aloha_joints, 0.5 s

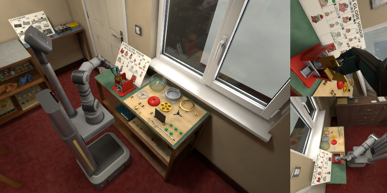R joints -43 -7 -5 118 -45 57 50, 404 137 986, 0 -37 -93, 100 4 -1, 0, tips 12 32 104, 20 45 105, 2 44 105. Torso joints 460. Base. Camera -182 -842 1920, 47 49 -74, 73 -69 0
[-0.755, -0.120, -0.080, 2.054, -0.791, 0.996, 0.879, 0.00, 0.012, 0.032, 0.104, 0.020, 0.045, 0.105, 0.002, 0.044, 0.105, 0.460, 0.000, 0.000, 0.000]

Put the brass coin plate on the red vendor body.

[-0.740, -0.151, -0.100, 2.105, -0.765, 0.911, 0.892, 0.01, 0.011, 0.048, 0.098, 0.018, 0.039, 0.103, 0.004, 0.033, 0.099, 0.460, 0.000, 0.000, 0.000]
